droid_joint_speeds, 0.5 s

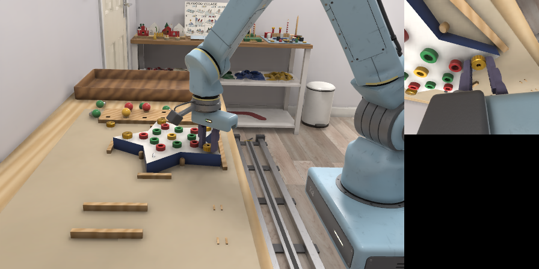R joints -23 31 -42 124 24 43 72, 457 -72 823, 0 0 -100, -79 61 0, 23. Torso joints 410. Base. Camera 497 737 1181, -4 -92 -38, -100 3 3

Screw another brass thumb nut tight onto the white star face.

[-0.37, 0.25, -0.60, 0.06, 0.41, 0.30, 1.45, 0.99, 0.000, 0.000, 0.000, 0.000]
